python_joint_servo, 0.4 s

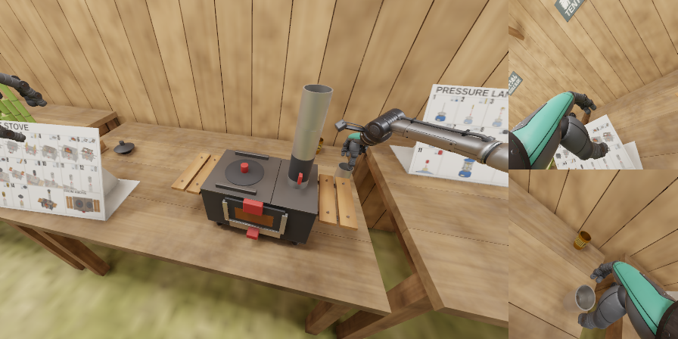R joints 104 48 -102 63 72 -49 40, 723 -378 130, -1 -1 -100, 97 -26 -1, 70, tips 15 4 125, 24 89 126, 6 89 125, -10 40 66, -21 40 59. L joints 103 98 -71 117 73 -45 28, 558 419 377, 47 -1 -88, -88 0 -47, 66, tips 15 -6 124, 24 -87 125, 6 -87 125, -10 -40 66, -22 -39 60. Torso joints 149. Base. Head -3 26. Camera 203 -4 535, 76 -4 -65, -5 -100 1
right.servo_j([1.813, 0.830, -1.777, 1.093, 1.250, -0.849, 0.701])
right.gripper.move(0.070)
right.move_thumb(0.015, 0.004, 0.125)
right.move_index(0.024, 0.089, 0.126)
right.move_middle(0.006, 0.089, 0.125)
right.move_ring(-0.010, 0.040, 0.066)
right.move_little(-0.021, 0.040, 0.059)
left.servo_j([1.798, 1.715, -1.231, 2.039, 1.275, -0.779, 0.483])
left.gripper.move(0.066)
left.move_thumb(0.015, -0.006, 0.124)
left.move_index(0.024, -0.087, 0.125)
left.move_middle(0.006, -0.087, 0.125)
left.move_ring(-0.010, -0.040, 0.066)
left.move_little(-0.022, -0.039, 0.060)
torso.move(0.149)
base.move(0.000, 0.000, 0.000)
head.move(-0.049, 0.450)

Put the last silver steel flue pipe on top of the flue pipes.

right.servo_j([1.754, 0.802, -1.768, 1.029, 1.258, -0.794, 0.682])
right.move_thumb(0.015, 0.004, 0.124)
right.move_index(0.024, 0.090, 0.126)
right.move_middle(0.006, 0.090, 0.125)
right.move_little(-0.021, 0.039, 0.059)
left.servo_j([1.797, 1.717, -1.232, 2.040, 1.275, -0.778, 0.483])
left.move_index(0.024, -0.087, 0.126)
left.move_middle(0.007, -0.088, 0.125)
left.move_ring(-0.010, -0.041, 0.066)
left.move_little(-0.021, -0.039, 0.060)
